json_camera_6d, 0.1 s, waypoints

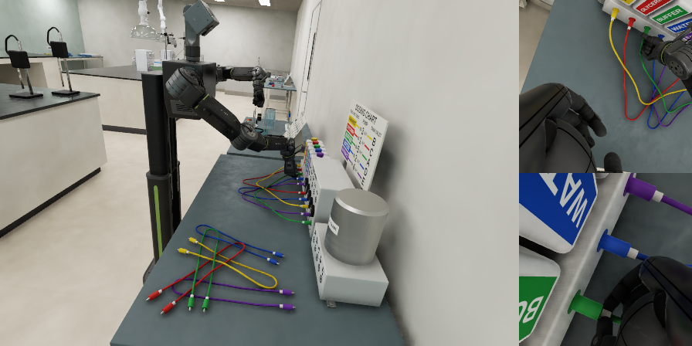R 201 8 1463, 39 36 85, -12 93 -34, 0, tips 13 33 90, 16 45 92, 6 38 53, -9 36 47, -18 35 43. L -16 -385 1481, -35 63 -69, -37 -77 -52, 10, tips 15 -23 91, 14 -56 92, 5 -36 62, -9 -34 55, -18 -33 50. Base. Camera 628, 9 -91 -41
{"right": {"position": [0.201, 0.008, 1.463], "rotation": [0.914, -0.029, -0.404, -0.121, 0.933, -0.339], "gripper": 0.000, "thumb": [0.013, 0.033, 0.090], "index": [0.016, 0.045, 0.092], "middle": [0.006, 0.038, 0.053], "ring": [-0.009, 0.036, 0.047], "little": [-0.018, 0.035, 0.043]}, "left": {"position": [-0.016, -0.385, 1.481], "rotation": [0.862, -0.070, -0.503, -0.366, -0.772, -0.520], "gripper": 0.010, "thumb": [0.015, -0.023, 0.091], "index": [0.014, -0.056, 0.092], "middle": [0.005, -0.036, 0.062], "ring": [-0.009, -0.034, 0.055], "little": [-0.018, -0.033, 0.050]}, "base": [0.000, 0.000, 0.000]}

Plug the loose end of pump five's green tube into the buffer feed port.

{"right": {"position": [0.211, 0.008, 1.460], "rotation": [0.915, -0.035, -0.402, -0.113, 0.934, -0.339], "gripper": 0.000, "thumb": [0.016, 0.043, 0.084], "index": [0.019, 0.033, 0.085], "middle": [0.005, 0.038, 0.053], "ring": [-0.008, 0.035, 0.048], "little": [-0.018, 0.034, 0.043]}, "left": {"position": [-0.013, -0.384, 1.481], "rotation": [0.864, -0.072, -0.499, -0.365, -0.772, -0.521], "gripper": 0.010, "thumb": [0.015, -0.023, 0.090], "index": [0.014, -0.056, 0.092], "middle": [0.005, -0.036, 0.062], "ring": [-0.009, -0.034, 0.055], "little": [-0.017, -0.033, 0.049]}, "base": [0.000, 0.001, 0.000]}
